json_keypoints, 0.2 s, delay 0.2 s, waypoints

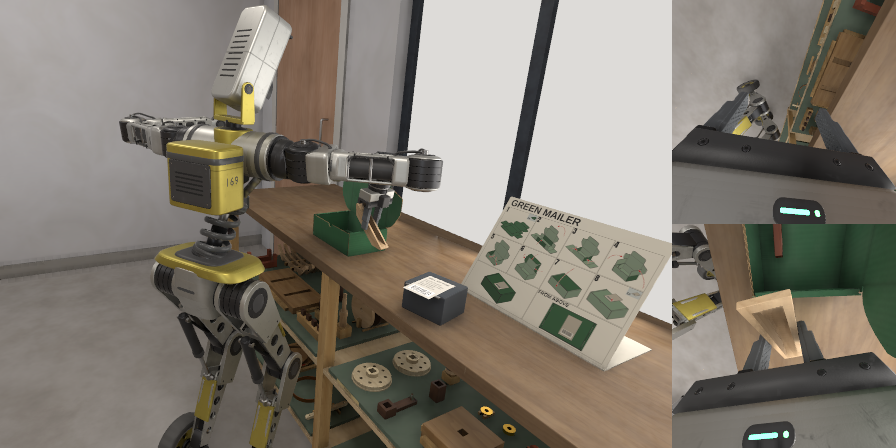R 342 -298 922, 6 16 -99, 94 -34 0, 36. L 360 339 971, 0 0 -100, 87 -50 0, 94. Base. Camera -888 -794 1330, 85 43 -30, 46 -88 6
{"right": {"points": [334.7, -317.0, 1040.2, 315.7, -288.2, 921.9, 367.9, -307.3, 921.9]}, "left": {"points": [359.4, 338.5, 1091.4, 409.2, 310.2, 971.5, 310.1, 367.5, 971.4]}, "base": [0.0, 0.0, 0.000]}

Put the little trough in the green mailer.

{"right": {"points": [366.5, -275.8, 1053.9, 342.1, -264.2, 934.3, 389.3, -283.4, 933.6]}, "left": {"points": [359.7, 338.9, 1091.3, 409.0, 310.3, 971.2, 310.2, 368.0, 971.5]}}
